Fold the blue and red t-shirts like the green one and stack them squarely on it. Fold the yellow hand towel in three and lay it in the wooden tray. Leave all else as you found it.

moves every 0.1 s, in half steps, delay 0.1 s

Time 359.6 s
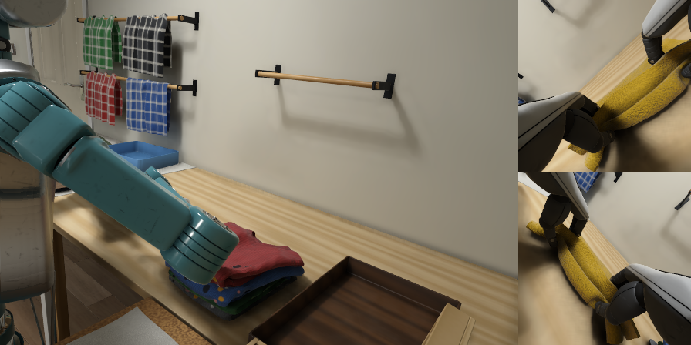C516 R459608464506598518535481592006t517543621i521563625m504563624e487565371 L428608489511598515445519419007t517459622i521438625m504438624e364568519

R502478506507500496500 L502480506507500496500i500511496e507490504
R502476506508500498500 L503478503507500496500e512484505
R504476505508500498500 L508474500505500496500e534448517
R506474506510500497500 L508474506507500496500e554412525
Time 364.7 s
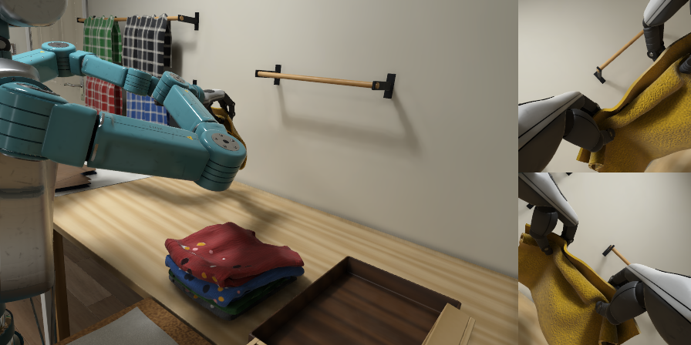C516 R481538508538579548549438561005t516543621i521563625m504563625e487543412 L459538542548579538438561451005t518457621i521436625m504438625e351505535

hold
hold
R500500500
hold
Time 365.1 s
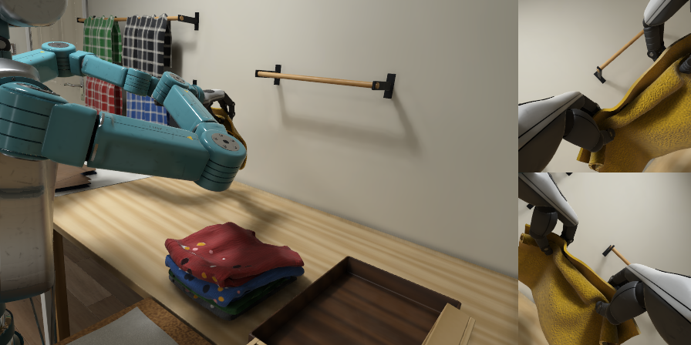C516 R481538508538579548549438561005t516543621i521563625m504563625e487543412 L459539542548579538438562451005t518457621i521436625m504438625e351505535

hold
hold
hold
hold
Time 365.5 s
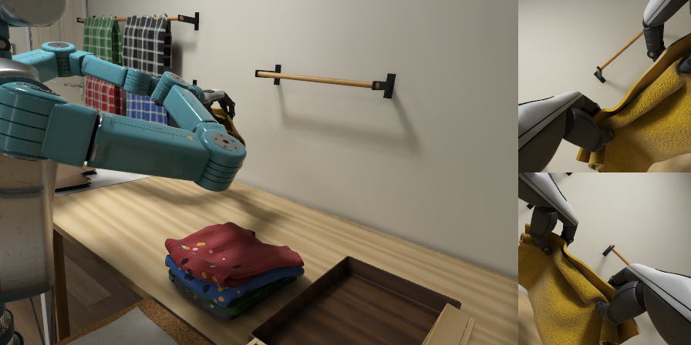C516 R481538509538579548549438561005t516543621i521563625m504563625e487543412 L459539542548579538438561451005t518457621i521436625m504438625e351505535

hold
hold
hold
hold
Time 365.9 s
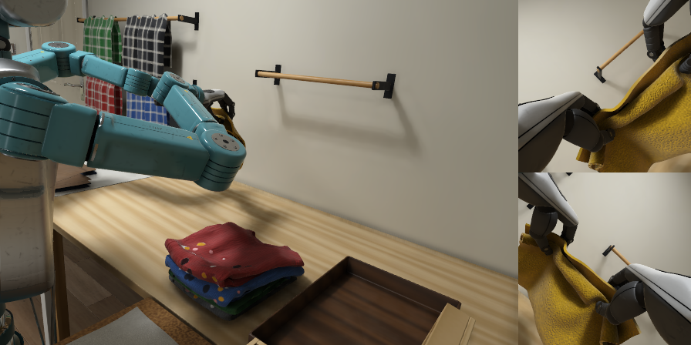C516 R481538509538579548549438561005t516543621i521563625m504563625e487543412 L459539542548579538438561451005t518457621i521436625m504438625e351505535

hold
hold
hold
hold
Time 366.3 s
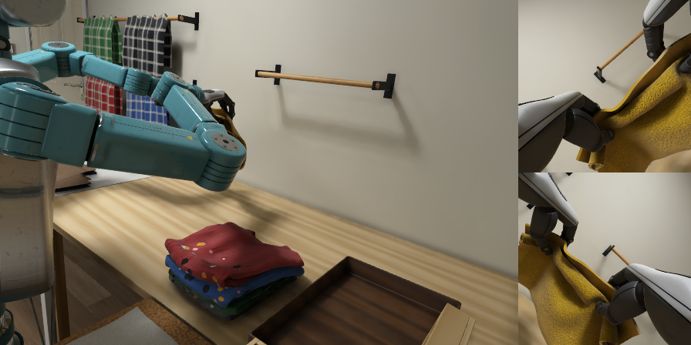C516 R481538509538579548549438561005t516543621i521563625m504563625e487543412 L459539542548579538438561451005t518457621i521436625m504438625e351505535

hold
hold
B500500497
B500500489
